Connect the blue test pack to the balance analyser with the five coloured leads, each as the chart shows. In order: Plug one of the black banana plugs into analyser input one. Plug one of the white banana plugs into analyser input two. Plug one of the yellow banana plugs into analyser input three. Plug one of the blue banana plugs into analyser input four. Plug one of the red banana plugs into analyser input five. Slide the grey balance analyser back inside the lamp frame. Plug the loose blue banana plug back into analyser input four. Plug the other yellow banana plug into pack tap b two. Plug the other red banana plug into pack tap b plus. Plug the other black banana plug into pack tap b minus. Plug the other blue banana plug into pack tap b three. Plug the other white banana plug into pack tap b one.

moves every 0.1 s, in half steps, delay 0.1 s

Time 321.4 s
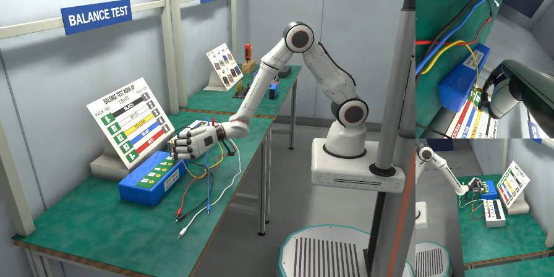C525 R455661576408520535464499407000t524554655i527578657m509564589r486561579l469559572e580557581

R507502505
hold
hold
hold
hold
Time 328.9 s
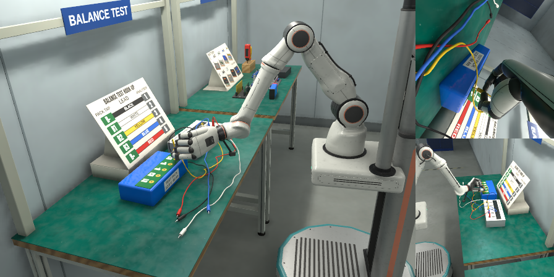C525 R456661576408520535464499407000t525554655i527578657m509564589r486561579l469559572e581556581

R494484503t502513493i501487493
R494484501t502509496i501492496
R498490500t502507497i501494497
R500494500
hold
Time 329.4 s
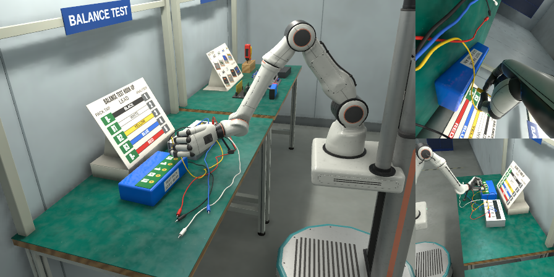C525 R455659576408520535464499407000t525553655i526578657m509564589r486561579l469559572e582555581

Rt501507496
hold
hold
R506502501
R509506503
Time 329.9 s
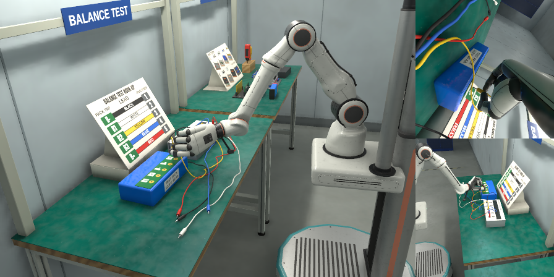C525 R454658576408520535464499407000t525553655i526578657m509564589r486561579l469559572e582555581

R509508503
R504508501
R502506502
R502504500
R502504502
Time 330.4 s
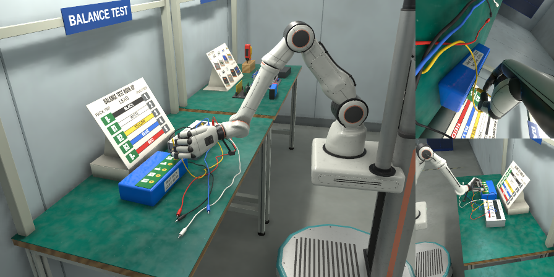C525 R455661576408520535464499407000t525553655i526578657m509564589r486561579l469559572e580556581

R502504502
R502504502t502508496i501493497
Rt502510495i501492496
Rt502511495i502490495
Rt503512494i502489494
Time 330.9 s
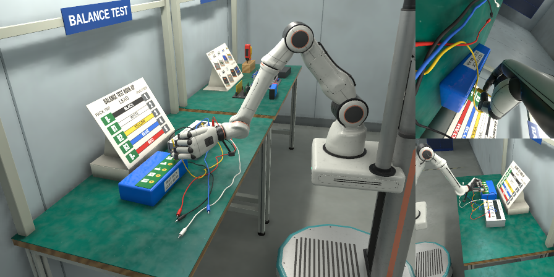C525 R455661576408519535464499407000t524553655i526578657m509564589r486561579l469559572e580557581

Rt503515492i503487492
R502500502i503486492
R504496501
R504494501
R504492501t503513493i502488493
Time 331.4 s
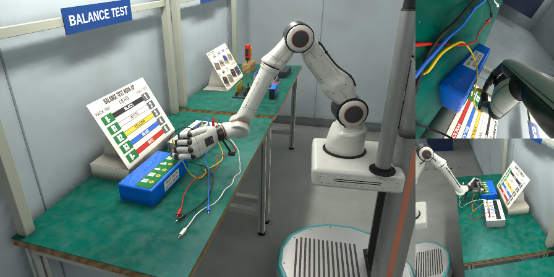C525 R456661576408520535464499407000t525554655i527578657m509564589r486561579l469559572e581556581

R504494501t502509496i501492496
R506498501t501507497i500494497
R504500501
R502502502
R502504502
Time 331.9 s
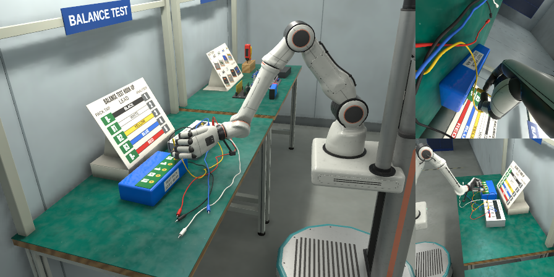C525 R456661576408520535464499407000t525553655i526578657m509564589r486561579l469559572e581556581

R502506502
Rt502508496i501493496
Rt503509495i502491495
Rt503511495i502490495
Rt503512494i502489494
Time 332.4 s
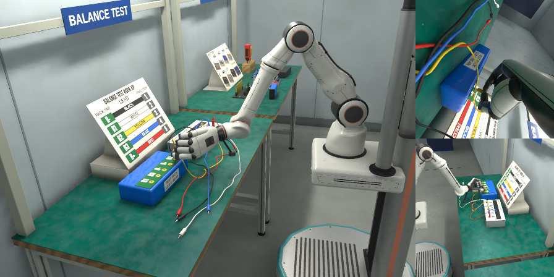C525 R456661576408519535464499407000t524554655i526578657m509564589r486561579l469559572e580557581

Rt503514493i502487493
R502498502t504515492i503486492
R502494502
R504492499t503515492
Rt502511495i502490495
R504496501t501507496i500494497
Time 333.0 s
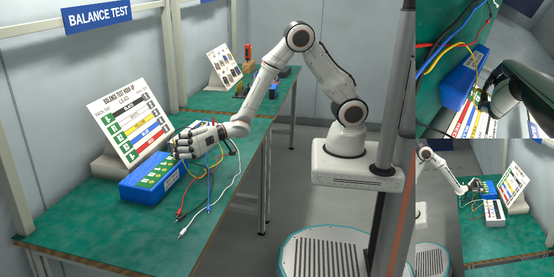C525 R456661576408520535464499407000t525554655i527578657m509564589r486561579l469559572e581556581

R504498501
R504500501
R504502501
R502504502
R502504502
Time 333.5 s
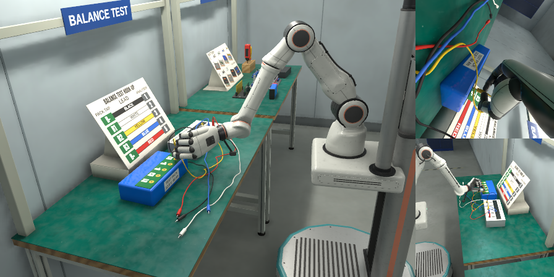C525 R457661576408520535464499407000t525553655i526578657m509564589r486561579l469559572e581556581

R502504502
Rt502509496i501492496
Rt503510495i502491495
Rt503512494i502489494
R502502502t503514493i502487493
R502498502t504515492i503486492
R502494502
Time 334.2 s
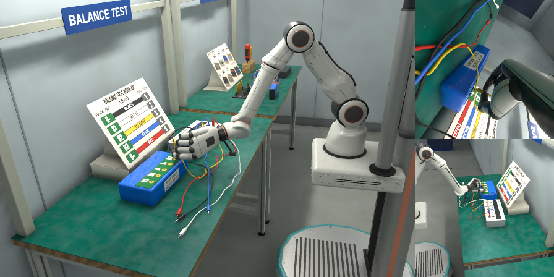C525 R457661576408520535464499407000t524553654i526578657m509564589r486561579l469559572e581556581

R504492501
R504492501t502511495i501490495
Rt501507496i500494497
R504498501
R504500501
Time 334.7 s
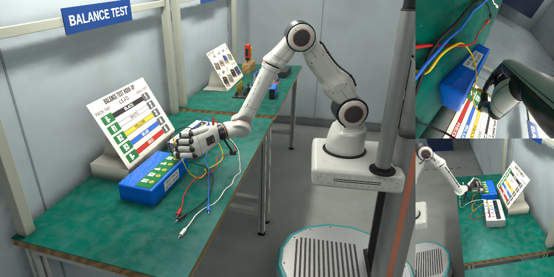C525 R457660576408520535464499407000t525553655i526578657m509564589r486561579l469559572e581556581

R504502501
R502506500
R502506500
hold
Rt502509496i501493496
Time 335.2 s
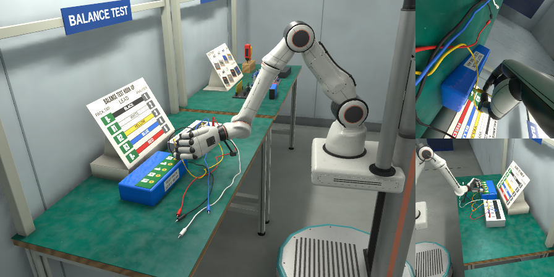C525 R457661576408519535464499407000t524553654i526578657m509564589r486561579l469559572e581556581

Rt503511495i502491495
Rt503512495i502490495
Rt503514493i502488493
R502496502t503516492i502487492
R502490502
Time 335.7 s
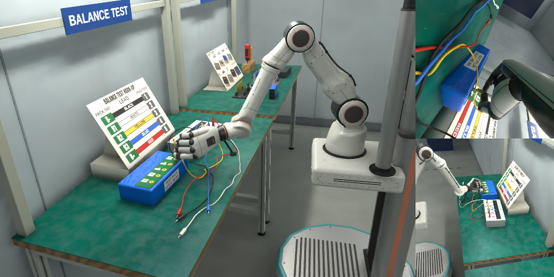C525 R457661576408520535464499407000t525553654i526578657m509564589r486561579l469559572e581556581

R502484500t503514493i503488493
R504484499t502509496i501492496
R504488499t502507497i501494497
hold
hold
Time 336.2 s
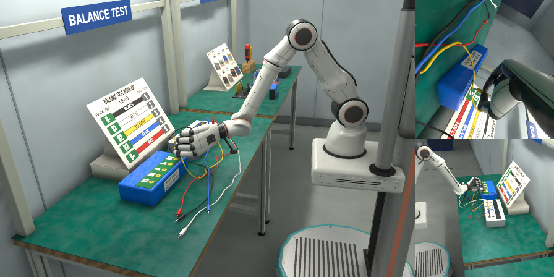C525 R457659576408520535464499407000t525553655i526578657m509564589r486561579l469559572e583555581

hold
R496500499
R491502497
R494502499
R500502500
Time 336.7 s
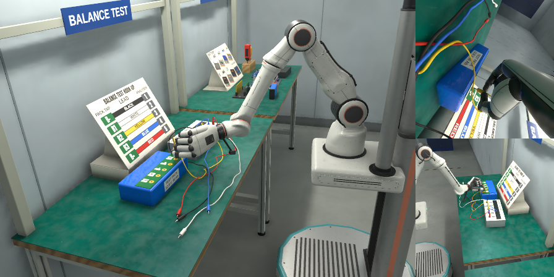C525 R456659576408520535464499407000t525553655i526578657m509564589r486561579l469559572e582556580

R504504501
R504504501
R502504502
R502504500
R502506500
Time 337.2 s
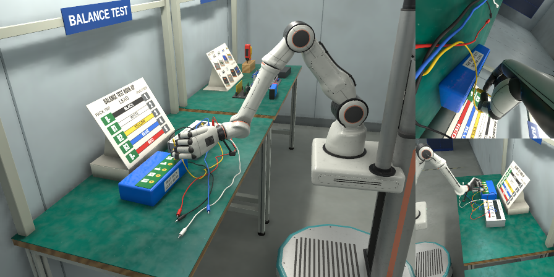C525 R456661576408520535464499407000t525553655i526578657m509564589r486561579l469559572e580556581

R502506502
R502506502t502508496i501493497
Rt502510495i501492496
Rt503511495i502490495
Rt503513494i502489494
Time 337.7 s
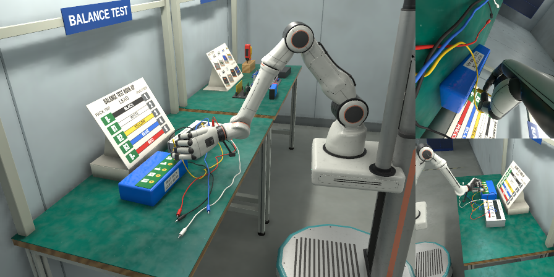C525 R456661576408519535464499407000t524553655i526578657m509564589r486561579l469559572e580557581

Rt504515493i503487493
R502496502t504515492i503486492
R502490502
R502490502t503515492
R502490502t502514493i502488494
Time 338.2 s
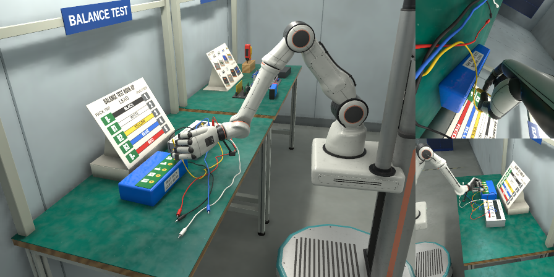C525 R456660576408520535464499407000t525553655i527578656m509564589r486561579l469559572e581556581

R504494501t501509495i500493496
R507496503t501507496i500494497
R507500503
R504502501
R502504500
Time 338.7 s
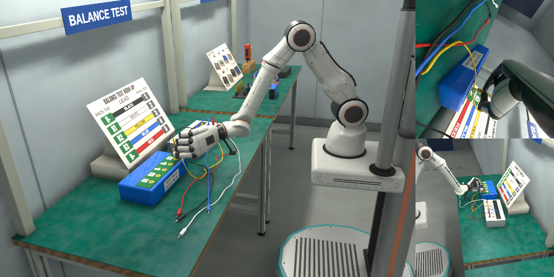C525 R456660576408520535464499407000t525553655i526578657m509564589r486561579l469559572e581556581

R502504500
R502506502
R502506502
Rt502508496
Rt502510495i501492496
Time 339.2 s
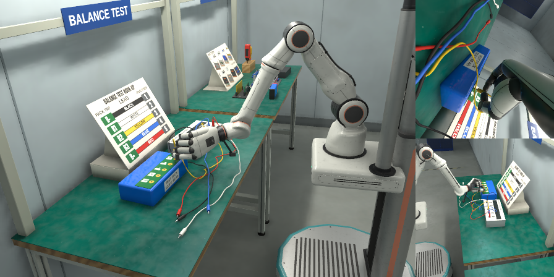C525 R456661576408519535464499407000t524553655i526578657m509564589r486561579l469559572e580557581

R502504502t503511494i502491495
Rt503513494i502489495
R502502502t503515492i502487493
R502496502t503516492i503486493
R502490502
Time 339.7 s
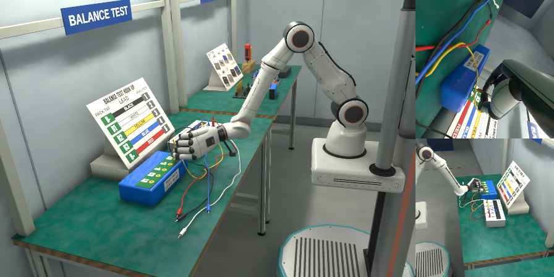C525 R456661576408520535464499407000t525553655i526578657m509564589r486561579l469559572e581556581

R502488502t503514493i503488493
R502490502t502509495i500492496
R498494500t501507496i499494497
R494496499
R496500499
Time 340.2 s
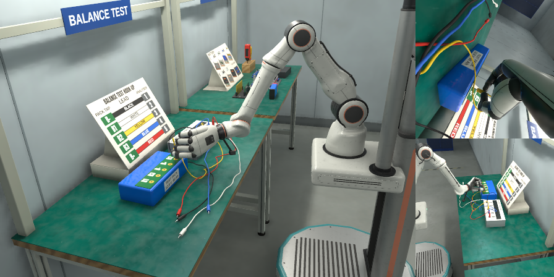C525 R455660576408520535464499407000t525553655i526578657m509564589r486561579l469559572e581556581

R502504500t502508496
R504506501
R502504502
R502504502
R502504500
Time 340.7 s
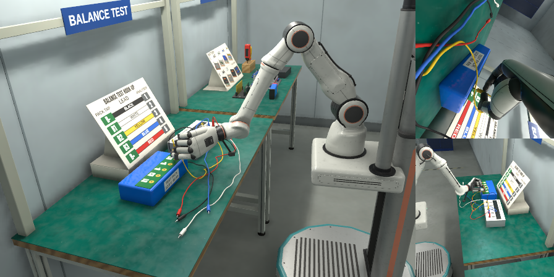C525 R455661576408520535464499407000t525553655i526578657m509564589r486561579l469559572e580557581

hold
R502504502t502510495i502492496
Rt502511495i502491495
Rt502513494i502489494
R504502501t503515492i502487492
